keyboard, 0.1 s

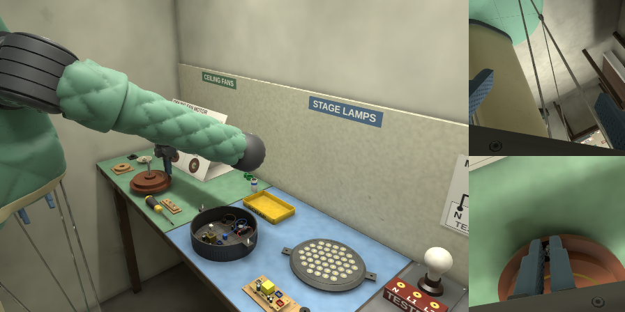R -295 629 1270, 0 100 0, 59 0 -81, 8. L -746 687 1053, 48 74 -47, 86 -50 9, 110. Base. Camera 679, -1 41 91, 100 2 0

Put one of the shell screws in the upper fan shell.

R> f1 x3
